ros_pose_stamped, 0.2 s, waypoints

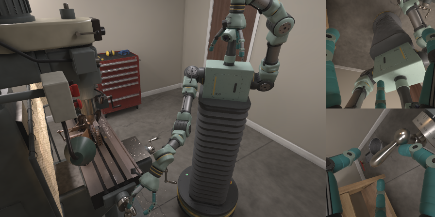R 770 -361 963, 65 -37 -66, -57 35 -75, 78, tips 0 -47 146, 44 16 144, -41 24 146. L 312 -37 1546, 0 0 -100, 0 -100 0, 142, tips 0 82 147, 71 -41 147, -71 -41 147. Camera 1252 -133 1750, -85 -19 -50, -22 97 0
right_pose: {position: {x: 0.7701, y: -0.3611, z: 0.9628}, orientation: {x: -0.449, y: 0.794, z: -0.352, w: 0.210}}
right_gripper: {position: 0.0782}
right_thumb: {thumb_x: 0.0000, thumb_y: -0.0469, thumb_z: 0.1464}
right_index: {index_x: 0.0438, index_y: 0.0157, index_z: 0.1444}
right_middle: {middle_x: -0.0414, middle_y: 0.0240, middle_z: 0.1465}
left_pose: {position: {x: 0.3120, y: -0.0369, z: 1.5456}, orientation: {x: 1.000, y: 0.000, z: -0.001, w: 0.000}}
left_gripper: {position: 0.1421}
left_thumb: {thumb_x: 0.0000, thumb_y: 0.0820, thumb_z: 0.1466}
left_index: {index_x: 0.0711, index_y: -0.0410, index_z: 0.1465}
left_middle: {middle_x: -0.0711, middle_y: -0.0410, middle_z: 0.1465}

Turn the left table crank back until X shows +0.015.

right_pose: {position: {x: 0.7379, y: -0.3464, z: 0.9894}, orientation: {x: -0.455, y: 0.791, z: -0.355, w: 0.204}}
right_gripper: {position: 0.0863}
right_thumb: {thumb_x: 0.0000, thumb_y: -0.0473, thumb_z: 0.1464}
right_index: {index_x: 0.0578, index_y: 0.0121, index_z: 0.1427}
right_middle: {middle_x: -0.0410, middle_y: 0.0241, middle_z: 0.1466}
left_pose: {position: {x: 0.3105, y: -0.0379, z: 1.5457}, orientation: {x: 1.000, y: 0.000, z: 0.000, w: 0.000}}
